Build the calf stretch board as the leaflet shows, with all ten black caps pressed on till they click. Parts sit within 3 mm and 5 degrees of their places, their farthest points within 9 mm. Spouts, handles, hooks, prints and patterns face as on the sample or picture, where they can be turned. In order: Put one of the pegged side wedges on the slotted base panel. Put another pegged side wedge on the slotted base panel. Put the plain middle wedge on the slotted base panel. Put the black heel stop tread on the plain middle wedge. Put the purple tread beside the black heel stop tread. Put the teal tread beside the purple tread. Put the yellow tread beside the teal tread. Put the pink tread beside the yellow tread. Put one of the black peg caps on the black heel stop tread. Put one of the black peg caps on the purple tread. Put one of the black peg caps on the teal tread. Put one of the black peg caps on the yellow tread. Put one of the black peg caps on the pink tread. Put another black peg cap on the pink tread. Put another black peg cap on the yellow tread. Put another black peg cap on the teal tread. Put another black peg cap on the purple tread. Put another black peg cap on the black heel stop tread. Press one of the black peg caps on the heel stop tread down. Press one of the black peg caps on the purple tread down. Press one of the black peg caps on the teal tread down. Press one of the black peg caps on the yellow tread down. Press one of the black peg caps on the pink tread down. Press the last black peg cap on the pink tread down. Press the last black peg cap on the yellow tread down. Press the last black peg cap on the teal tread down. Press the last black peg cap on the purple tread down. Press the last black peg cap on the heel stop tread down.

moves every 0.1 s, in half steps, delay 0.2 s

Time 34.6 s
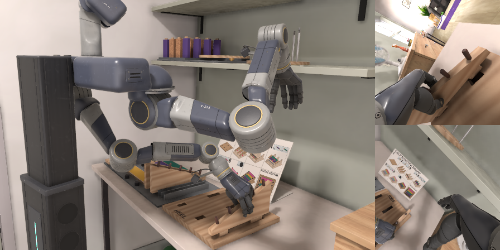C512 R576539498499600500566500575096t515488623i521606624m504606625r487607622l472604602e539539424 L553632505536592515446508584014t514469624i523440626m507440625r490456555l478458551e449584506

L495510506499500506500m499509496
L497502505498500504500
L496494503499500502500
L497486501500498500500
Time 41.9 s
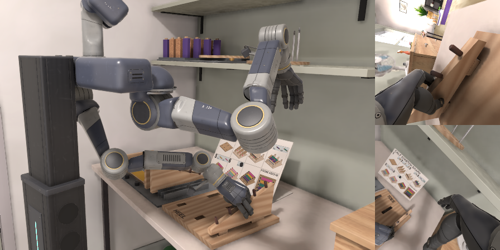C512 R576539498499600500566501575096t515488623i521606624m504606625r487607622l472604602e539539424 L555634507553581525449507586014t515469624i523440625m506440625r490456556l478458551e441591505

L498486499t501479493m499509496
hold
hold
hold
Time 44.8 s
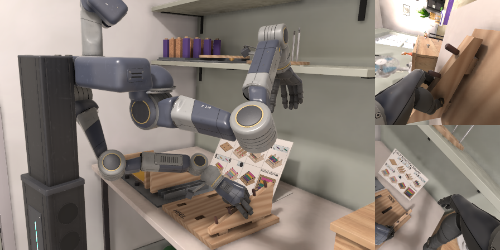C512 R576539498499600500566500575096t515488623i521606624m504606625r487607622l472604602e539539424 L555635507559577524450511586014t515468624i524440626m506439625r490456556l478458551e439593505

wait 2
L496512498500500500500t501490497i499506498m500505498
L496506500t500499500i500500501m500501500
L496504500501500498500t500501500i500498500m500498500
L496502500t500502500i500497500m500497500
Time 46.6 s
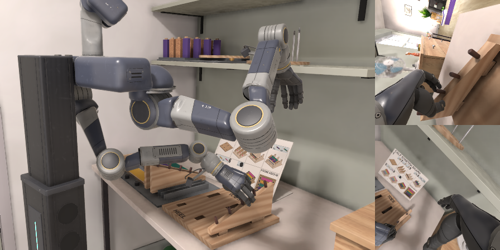C512 R576539498499600500566500575096t515488623i521606624m504606625r487607622l472604602e539539424 L555621507559577525450512586029t515475624i524431625m506431625r490460567l478461557e439590502

Ll501500501
hold
hold
L498496499
L500490500498500499500
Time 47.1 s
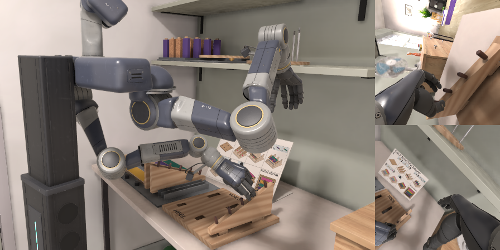C512 R576539498499600500566500575096t515488623i521606624m504606625r487607622l472604602e539539424 L555617507559577525450511586029t515475624i524431625m506431625r490460567l479461559e440590501

L504482502497498496500e506500510
L506474501497498496500e508504515
L508466502497498496500e510502519
L509458500496498495500e514502521
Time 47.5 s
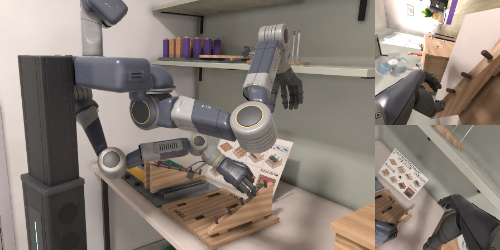C512 R576539498499600500566500575096t515488623i521606624m504606625r487607622l472604602e539539424 L556615507560576524449513585029t515475624i524431625m506431625r490460567l479461559e440590502

L510454498495498497500e514502525
L508454497495500497500e516504529
L505450494494500495500e515504532
L503452490493500496500e514506534
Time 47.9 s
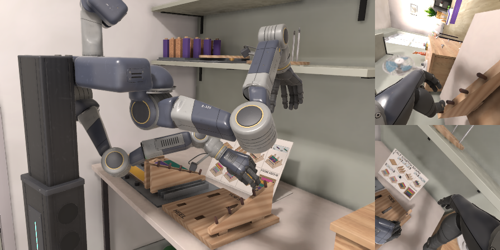C512 R576539498499600500566500575096t515488623i521606624m504606625r487607622l472604602e539539424 L559606507561576523448517584029t515475624i524431625m506431625r490460567l479461559e442590507

L498454486494500499500e516504538
L493458483496502500500e514504541
L490466481495502502500e513504545
L485478476494502503500e512504547
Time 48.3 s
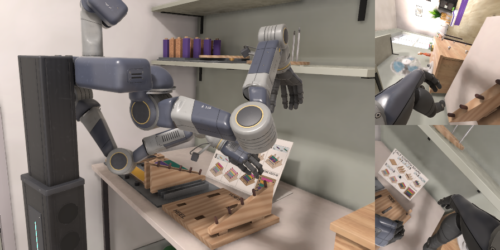C512 R576539498499600500566500575096t515488623i521606624m504606625r487607622l472604602e539539424 L559596505563575519449521583029t515475624i524431625m506431625r490460567l479461559e445592514

L480486474495504506500e512502547
L474496473497504510500e511502549
L471506474498502512500e509502548
L466518473497502514500e505500546
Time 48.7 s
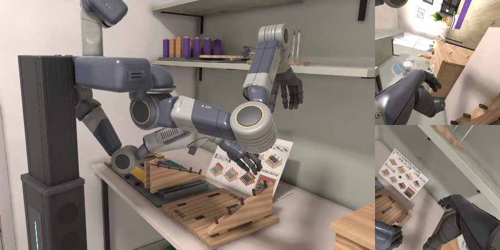C512 R576539498499600500566500575096t515488623i521606624m504606625r487607622l472604602e539539424 L556592499560578515450522583029t515475624i524431625m506431625r490460567l479461559e447593524

L463526476499502515500e503500547
L459536479501502516500e502500544
L457542482500500518500e501500541
L456544486501500519500e500498538
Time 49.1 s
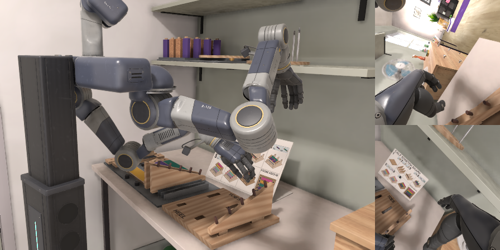C512 R576539498499600500566500575096t515488623i521606624m504606625r487607622l472604602e539539424 L549597494551585514448517584029t515475624i524431625m506431625r490460567l479461559e448593534

L456544488501500519500e499496536
L459544492501498519500e498496530
L460542495502498517500e498498526
L463538497502498514500e499498524
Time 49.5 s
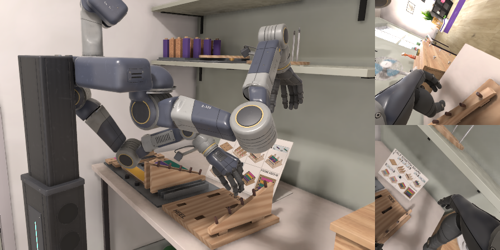C512 R576539498499600500566500575096t515488623i521606624m504606625r487607622l472604602e539539424 L540607491539591515446509584029t515475624i524431625m506431625r490460567l479461559e448593543

L470532498501498512500e499498520
L475524500502498510500e500498513
L479518501e500498509
L487510500501500503500
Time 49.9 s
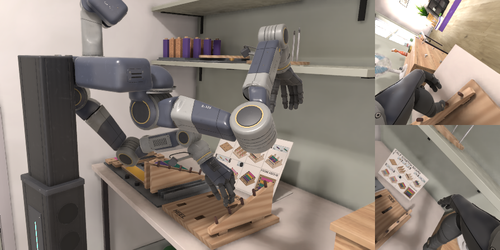C512 R576539498499600500566500575096t515488623i521606624m504606625r487607622l472604602e539539424 L532615490529594517444502583029t515475624i524431625m506431625r490460567l479461559e447593548

L494502499501500503500
hold
hold
hold
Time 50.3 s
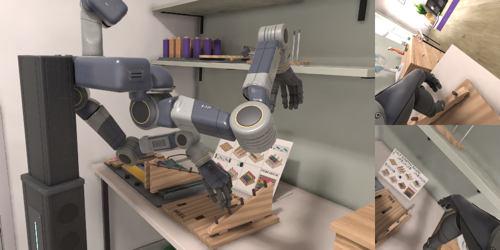C512 R576539498499600500566500575096t515488623i521606624m504606625r487607622l472604602e539539424 L530618491527595518444500583029t515475624i524431625m506431625r490460567l479461559e447593550

L503522506t500497501i500503501m500505500
L510544512
L511552513t500496500i500504500m500506500
L509544509t500494500i500507500m500506500
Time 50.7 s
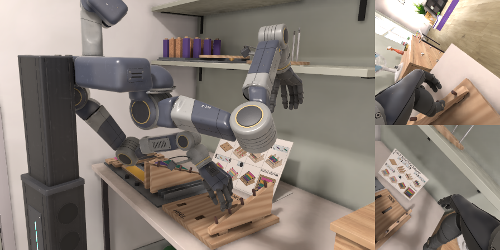C512 R576539498499600500566500575096t515488623i521606624m504606625r487607622l472604602e539539424 L531621491526595518444500583026t515474624i524432626m506434626r490460567l479461559e446593549

L504528505m500506500
L501512503501500498500t500496500i500506500m500506500
Lt500495500i500507500m500506500
L497502501t500495500i500506500m500506500
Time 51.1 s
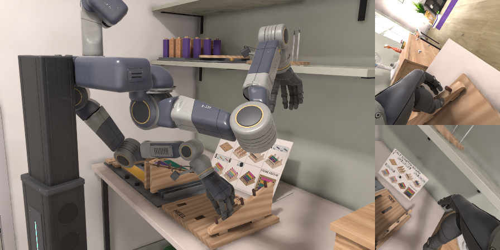C512 R576539498499600500566501575096t515488623i521606624m504606625r487607622l472604602e539539424 L533629493526595518444500583013t515468625i524439626m506441626r490460567l479461559e445595549

L500502500t500495500i500507500m500506500
L500504500t500495500i500506500
L500506500t500494499
L499510502t500497499m500501499
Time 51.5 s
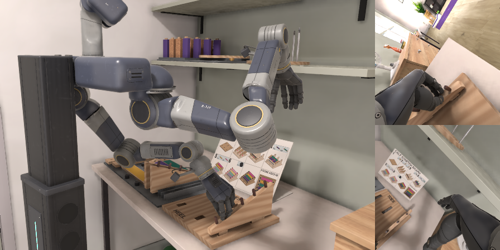C512 R576539498499600500566500575096t515488623i521606624m504606625r487607622l472604602e539539424 L534630493527595518444500583000t515463625i524447626m506448626r490460567l479461559e444595549

L498518504t500492497i499504498m500503498r500500499
L499528506i499505498m500504498r500500497l500500498
L501532507
L503534506r500500497
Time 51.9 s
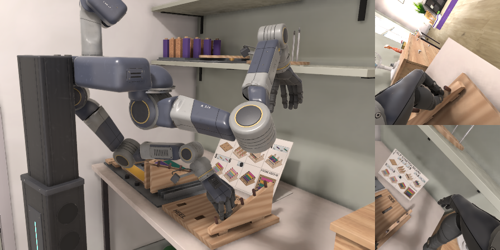C512 R576539498499600500566500575096t515488623i521606624m504606625r487607622l472604602e539539424 L534631493528594518444501583000t514461624i523452625m506451624r490460566l479461559e444595549

Lt502489497m499503500r500499498l500499499
L502522510t502488496i499502499r500499498l500499499
L496496507t502487496i499503499m499504499l500499498
L491470504
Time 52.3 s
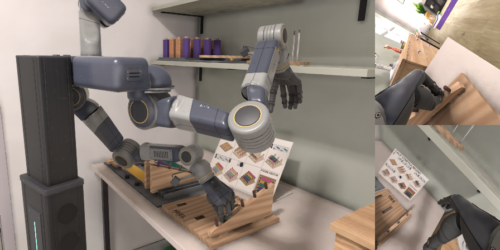C512 R575539498499600500566500575096t515488623i521606624m504606625r487607622l472604602e539539424 L534633492528594518444501583000t514461624i523454624m506453624r490459563l479460557e444595548

L489448499t502486496i499502499m500503498r500500499
L488436496t502486495m500504497r500500499
L511426510t502487495m500504497
L540416528
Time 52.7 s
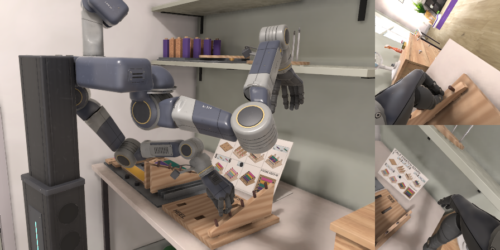C512 R577539498499600500566501575096t515488623i521606624m504606625r487607622l472604602e539539424 L533627493527595518443500582000t514459624i523453625m505452625r490459562l478460555e445595549

L568424547t503484494i498505498m500506497r500499499
L583448557t503481492i498506497m499507496l500500499
L579496555t503484494i499505498m499505497r500500497l500499498
L564536545t501493498i501500500m500501500r500500497
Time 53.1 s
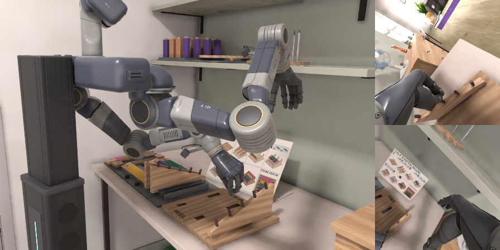C512 R576539498499600500566500575096t515488623i521606624m504606625r487607622l472604602e539539424 L544610500527595518443500582000t514459624i523453625m506452624r490459561l478460555e453587551

L539552529t501498499i501498500m501499500l500499498
L517548516i501497500m500499500r499499500l501500499
L505538507t500498499r500500502l501501501
L503528504t500497499r500500502l501501502
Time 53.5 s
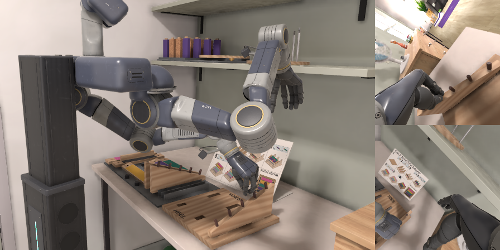C512 R576539498499600500566500575096t515488623i521606624m504606625r487607622l472604602e539539424 L556617509526595518444500583000t514460624i523453625m506451625r490458558l478459553e459579550

L503524504
L501524503r500500501
L498522504
L497526505t502486494i499502498m500505498
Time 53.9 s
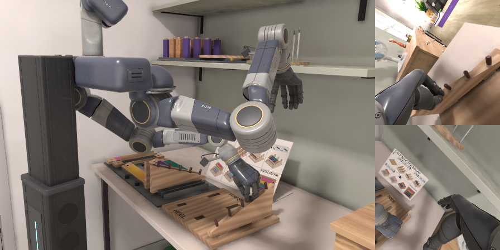C512 R576539498499600500566500575096t515488623i521606624m504606625r487607622l472604602e539539424 L558622509527595518444500583000t514460624i523453624m505451624r490458560l479460554e459580548

L497526505t504475489i498507496m500510495r500500499
L496524507t505470485i497509495m499511494r499499498l500499498
L495510506i496511495m500513494r499499497
L493498505t505471486
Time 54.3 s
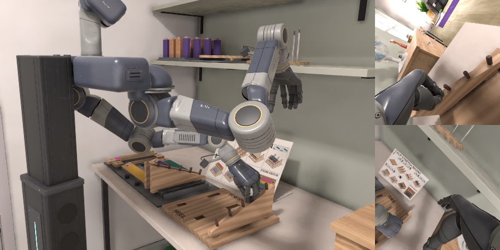C512 R575539498500600500566500575096t515488623i521606624m504606625r487607622l472604602e539539424 L558623509528594517444502583000t513459623i523455624m505453623r490459560l479460554e459580548

L494496503r500499498l500500498
Lt504476489i497506496m499508495
Lt504477490l500500499
L496498500t503479491i497507496m499507495
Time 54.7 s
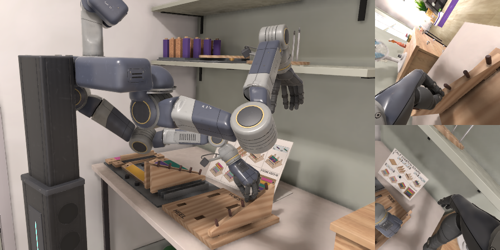C512 R576539498499600500566501575096t515488623i521606624m504606625r487607622l472604602e539539424 L558622510527595518444500583000t514457623i523455624m506454624r490457557l478459552e459580548

L496500498t503473486i496512494m497510493
L496504495501500498500t503473486m497511493
L495512493502500496500r500500499
L495524497t504477488i500512494m498509494r500499498l500499499
